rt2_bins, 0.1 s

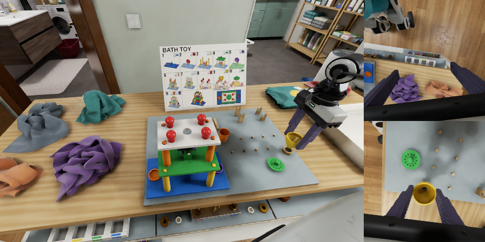R 322 -545 90, 0 0 -100, 96 -29 0, 55. L 330 329 355, 0 0 -100, 0 100 0, 128. Base. Head -24 43. Camera 145 -34 520, 67 -30 -68, -41 -91 0

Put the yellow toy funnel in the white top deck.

0 130 142 138 128 128 128 165 128 128 128 128 128 128 0 128 128 128 128 128
